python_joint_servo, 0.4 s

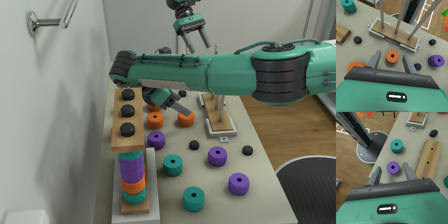R joints 79 51 -89 80 -51 89 -101, 576 -271 68, -43 57 -70, 80 60 -1, 64. L joints 87 15 -106 48 136 -102 55, 646 102 67, -65 -28 -71, -39 92 -1, 64. Torso joints 527. Base. Camera 645 881 616, 4 -80 -59, -100 -4 -2
right.servo_j([1.376, 0.892, -1.553, 1.393, -0.887, 1.559, -1.771])
right.gripper.move(0.064)
left.servo_j([1.526, 0.265, -1.846, 0.839, 2.372, -1.787, 0.953])
left.gripper.move(0.064)
torso.move(0.527)
base.move(0.000, 0.000, 0.000)

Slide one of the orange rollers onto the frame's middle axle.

right.servo_j([1.376, 0.891, -1.554, 1.393, -0.887, 1.558, -1.772])
left.servo_j([1.536, 0.261, -1.877, 0.834, 2.387, -1.793, 0.927])
